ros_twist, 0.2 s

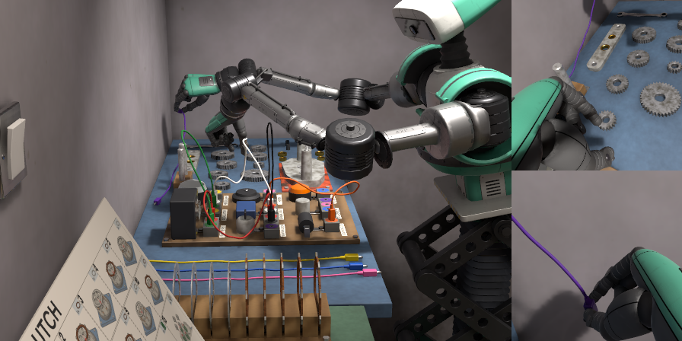R 741 -390 146, 58 -44 -69, 80 48 36, 1, tips 14 36 124, 16 58 125, 7 45 62, -10 43 56, -22 42 51. L 573 -65 116, -26 -26 -93, -71 70 0, 16, tips 15 -24 125, 15 -68 125, 6 -43 74, -10 -40 66, -21 -39 60. Base. Camera 512 1677 591, 1 -96 -29, -100 0 -2

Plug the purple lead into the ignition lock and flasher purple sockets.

right_twist: {linear: {x: 0.010, y: 0.041, z: 0.202}, angular: {x: 0.35, y: -0.56, z: -0.01}}
right_gripper: {position: 0.000}
right_thumb: {thumb_x: 0.000, thumb_y: 0.000, thumb_z: 0.000}
right_index: {index_x: 0.000, index_y: 0.000, index_z: 0.000}
right_middle: {middle_x: 0.000, middle_y: 0.000, middle_z: 0.000}
right_ring: {ring_x: 0.000, ring_y: 0.000, ring_z: 0.000}
right_little: {little_x: 0.000, little_y: 0.000, little_z: 0.000}
left_twist: {linear: {x: -0.003, y: 0.001, z: -0.037}, angular: {x: 0.00, y: 0.00, z: 0.00}}
left_gripper: {position: 0.016}
left_thumb: {thumb_x: 0.000, thumb_y: 0.000, thumb_z: 0.000}
left_index: {index_x: 0.000, index_y: 0.000, index_z: 0.000}
left_middle: {middle_x: 0.000, middle_y: 0.000, middle_z: 0.000}
left_ring: {ring_x: 0.000, ring_y: 0.000, ring_z: 0.000}
left_little: {little_x: 0.000, little_y: 0.000, little_z: 0.000}
cmd_vel: {linear: {x: 0.000, y: 0.000}, angular: {z: 0.00}}
